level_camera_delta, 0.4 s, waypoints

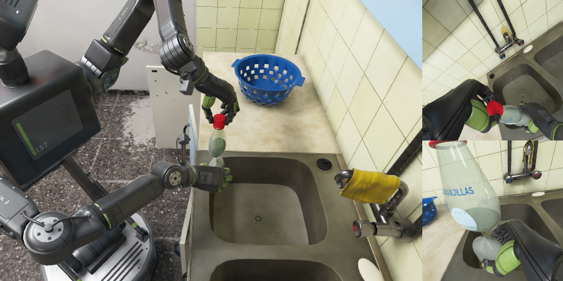R 40 758 616, 16 69 70, 97 1 -23, 43, tips 16 16 124, 22 75 126, 4 74 125, -12 70 121, -27 70 109. L 40 543 618, 0 100 0, -100 0 -8, 24, tips 13 -27 124, 21 -66 126, 3 -67 126, -12 -59 122, -28 -61 109. Camera 837, 2 71 70, 100 -3 0

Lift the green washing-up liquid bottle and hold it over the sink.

R500501498500530500485t501527494i499484497m500491498r500496499l500500500 L499497499500413499485t506470489i499520493m501513494r500500500l500500500
